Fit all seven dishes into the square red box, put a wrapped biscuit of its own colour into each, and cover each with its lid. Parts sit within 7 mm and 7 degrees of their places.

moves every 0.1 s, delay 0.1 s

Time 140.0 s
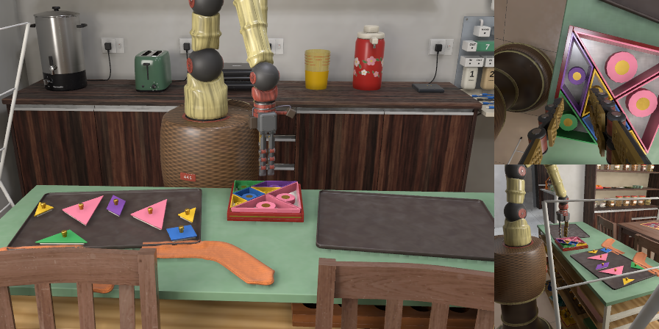C521 R508644617501600500522499403032e480490673

R436494490
R436497490
R436499491
R436499490
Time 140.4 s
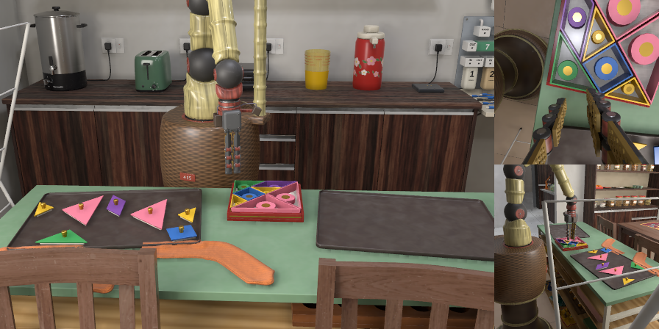C521 R481642612502600500522500402030e468488673

R436499490
R436499489
R436499489
R435499490
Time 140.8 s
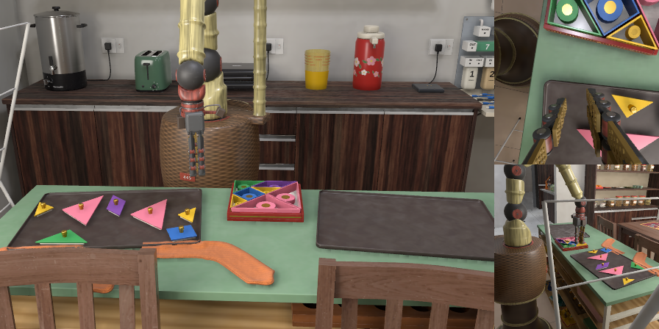C521 R455642607502600500522499402030e458489670

R435499490
R435499490
R436499489
R436499489
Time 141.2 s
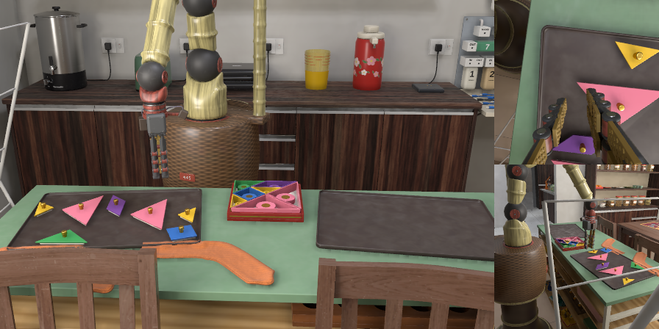C521 R428642603501600500522500402030e446492666

R435499489
R435499489
R435500489
R435499489
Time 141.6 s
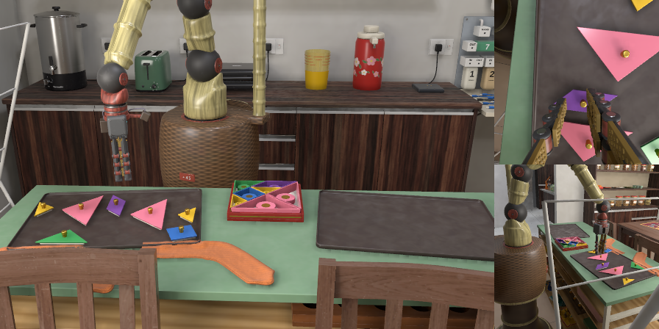C521 R405642599501600500522500402030e436495663

R435499489
R436499489
R437500490
R440502490
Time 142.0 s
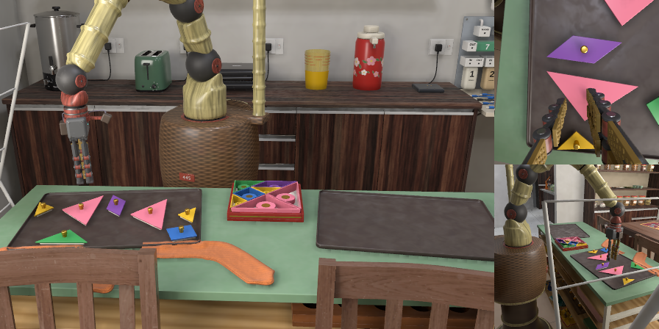C521 R375642593501600500522500402030e420503658

R447504491
R455505492
R464506494
R473507495
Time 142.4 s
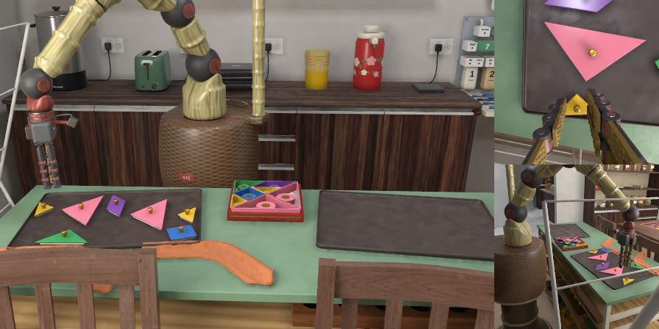C521 R356645590501600500522500402030e409511654

R483509497
R491508499
R497504500
hold
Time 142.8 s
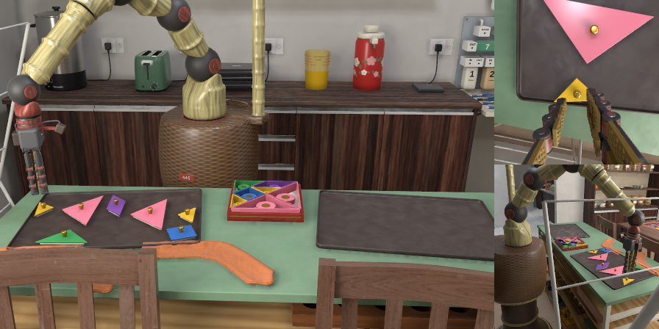C521 R350648589500600500522500403030e405515653

Re495501494
hold
hold
R502508500
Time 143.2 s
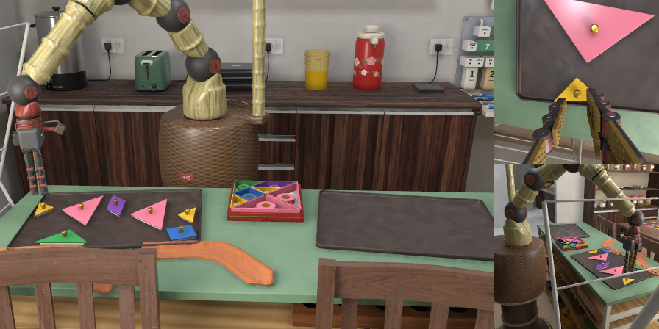C521 R350648589500600500522500403030e405515652

R502517500
R502523500
R501520500
R502517501
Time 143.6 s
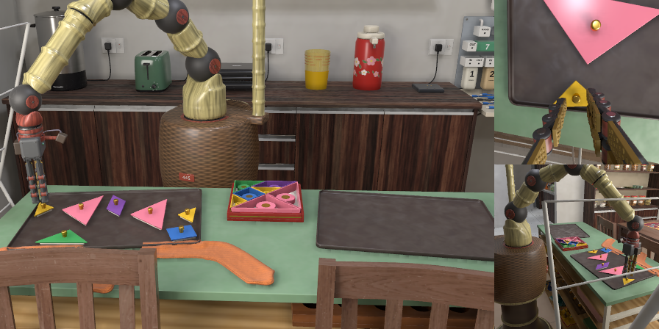C521 R351657589500600500522500403030e403520650

R501512501500500500470
R501506501
R501502501
hold
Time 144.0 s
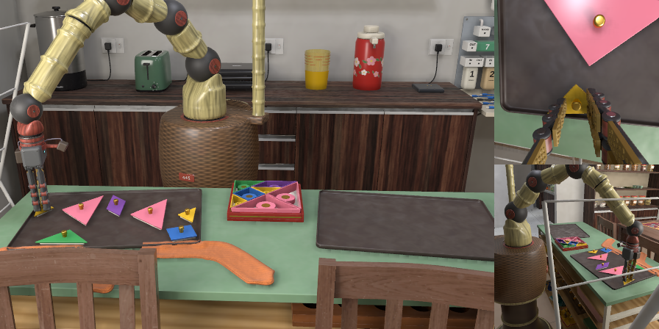C521 R350661589500600500522500403030e402522648

hold
hold
hold
hold
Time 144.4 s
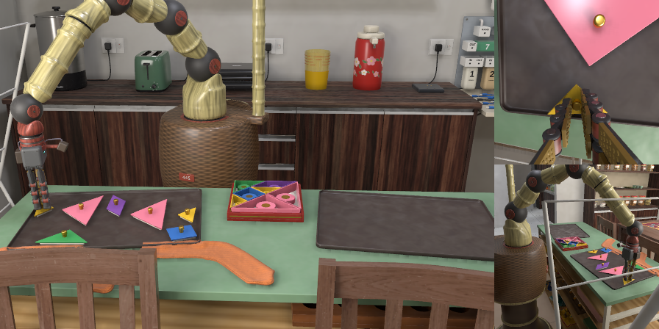C521 R350661589500600500522500403012e402522648

hold
hold
hold
R502498501
